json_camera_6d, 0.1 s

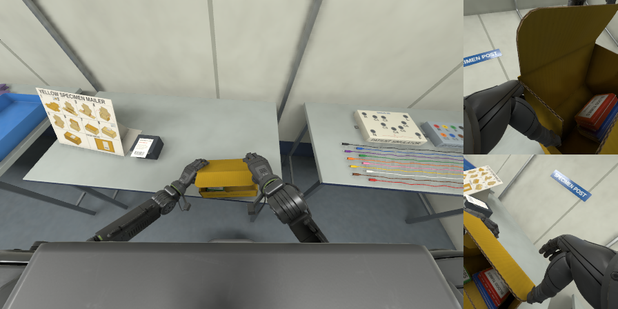R 62 56 555, -13 15 98, -33 -94 10, 68, tips 4 -2 103, 18 78 105, 3 79 105, -11 78 103, -23 80 90. L -119 77 698, 55 -7 83, -26 94 24, 74, tips 13 4 105, 17 -84 105, 3 -83 105, -10 -83 102, -23 -82 89. Base. Head 0 57. Camera 1527, 0 -54 -84
{"right": {"position": [0.062, 0.056, 0.555], "rotation": [-0.936, 0.310, -0.170, -0.328, -0.940, 0.095], "gripper": 0.068, "thumb": [0.004, -0.002, 0.103], "index": [0.018, 0.078, 0.105], "middle": [0.003, 0.079, 0.105], "ring": [-0.011, 0.078, 0.103], "little": [-0.023, 0.080, 0.090]}, "left": {"position": [-0.119, 0.077, 0.698], "rotation": [0.796, 0.347, -0.495, -0.257, 0.935, 0.243], "gripper": 0.074, "thumb": [0.013, 0.004, 0.105], "index": [0.017, -0.084, 0.105], "middle": [0.003, -0.083, 0.105], "ring": [-0.010, -0.083, 0.102], "little": [-0.023, -0.082, 0.089]}, "base": [0.000, 0.000, 0.000], "head": [0.005, 1.003]}

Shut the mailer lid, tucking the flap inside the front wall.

{"right": {"position": [0.072, 0.053, 0.557], "rotation": [-0.890, 0.386, -0.243, -0.410, -0.910, 0.057], "gripper": 0.052, "thumb": [0.035, 0.022, 0.101], "index": [0.018, 0.079, 0.105], "middle": [0.003, 0.079, 0.105], "ring": [-0.011, 0.079, 0.103], "little": [-0.023, 0.080, 0.090]}, "left": {"position": [-0.113, 0.077, 0.699], "rotation": [0.815, 0.361, -0.454, -0.275, 0.930, 0.244], "gripper": 0.077, "thumb": [0.011, 0.007, 0.104], "index": [0.017, -0.083, 0.106], "middle": [0.003, -0.083, 0.105], "ring": [-0.010, -0.083, 0.102], "little": [-0.023, -0.084, 0.089]}, "base": [0.000, 0.000, 0.000], "head": [0.005, 1.003]}
